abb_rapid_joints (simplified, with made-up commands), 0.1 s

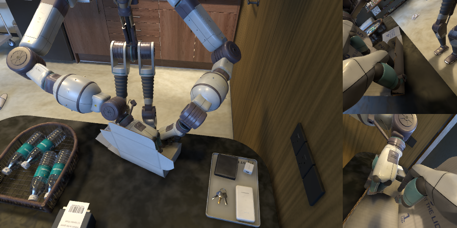R joints 71 20 -89 90 37 -28 27, 651 225 87, 16 26 -95, 48 82 31, 4, tips 21 40 153, 24 75 155, 9 54 92. L joints 36 46 -33 93 78 -78 -71, 576 288 28, 1 11 -99, 4 99 12, 0, tips 38 -58 148, 25 -71 151, 9 -56 78. Torso joints 538. Base. Camera 1261 336 910, -72 -5 -70, -7 100 0
T_ROB_R: MoveAbsJ [71.4,20.0,-88.9,90.1,36.8,-28.1,27.0], v10, fine, tool0;
T_ROB_R: g_MoveTo 3.8;
T_ROB_R: Set_thumb [21.1,40.4,153.2];
T_ROB_R: Set_index [23.9,75.3,155.4];
T_ROB_R: Set_middle [8.7,53.9,92.4];
T_ROB_L: MoveAbsJ [35.9,45.5,-33.1,93.4,77.8,-78.0,-70.6], v10, fine, tool0;
T_ROB_L: g_MoveTo 0.0;
T_ROB_L: Set_thumb [37.6,-57.5,147.8];
T_ROB_L: Set_index [25.1,-71.3,151.3];
T_ROB_L: Set_middle [8.9,-55.9,78.5];
Set_torso [537.6];
Set_base [0.0,0.0,0.0];

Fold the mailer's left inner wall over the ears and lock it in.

T_ROB_R: MoveAbsJ [67.5,19.3,-85.5,90.0,30.4,-31.0,30.5], v200, fine, tool0;
T_ROB_R: g_MoveTo 3.9;
T_ROB_R: Set_thumb [21.8,39.9,153.3];
T_ROB_R: Set_index [23.9,75.2,155.3];
T_ROB_R: Set_middle [8.7,54.0,92.2];
T_ROB_L: MoveAbsJ [36.4,45.0,-34.0,92.2,76.8,-78.6,-71.0], v100, fine, tool0;
T_ROB_L: Set_thumb [26.4,-74.5,140.1];
T_ROB_L: Set_index [28.9,-49.6,142.2];
T_ROB_L: Set_middle [8.9,-56.0,78.5];
Set_torso [536.3];
